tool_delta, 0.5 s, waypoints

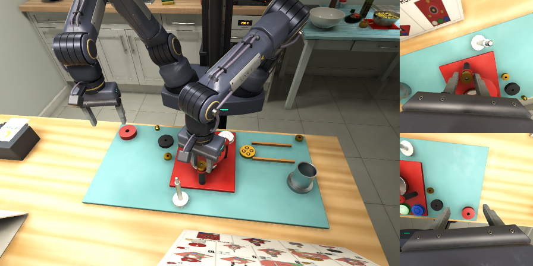R -287 452 478, 0 100 0, -100 0 -6, 78. L -8 515 357, 0 100 0, -88 0 47, 37. Base. Camera 1495, -2 73 68, 100 3 0

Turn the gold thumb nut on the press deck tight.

R500500500500500500500 L499501500500500368500 B500500500
